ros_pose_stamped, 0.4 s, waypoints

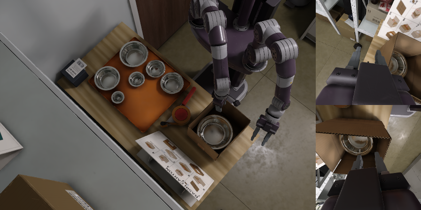R 352 220 1082, 6 18 -98, -97 -22 -10, 38. L 369 468 1095, 74 19 -65, 26 -97 1, 45. Base. Camera 853 399 2649, -17 -26 -95, -69 72 -7
right_pose: {position: {x: 0.3521, y: 0.2196, z: 1.0825}, orientation: {x: -0.780, y: 0.618, z: 0.031, w: 0.091}}
right_gripper: {position: 0.0384}
left_pose: {position: {x: 0.3688, y: 0.4684, z: 1.0952}, orientation: {x: -0.899, y: -0.121, z: -0.417, w: 0.050}}
left_gripper: {position: 0.0446}
base: {forward: 0.0000, left: 0.0000, turn_left: 0.000}

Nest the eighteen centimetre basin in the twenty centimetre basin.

right_pose: {position: {x: 0.3463, y: 0.0701, z: 1.0733}, orientation: {x: -0.738, y: 0.661, z: -0.014, w: 0.134}}
left_pose: {position: {x: 0.3685, y: 0.4678, z: 1.0956}, orientation: {x: -0.899, y: -0.121, z: -0.417, w: 0.051}}
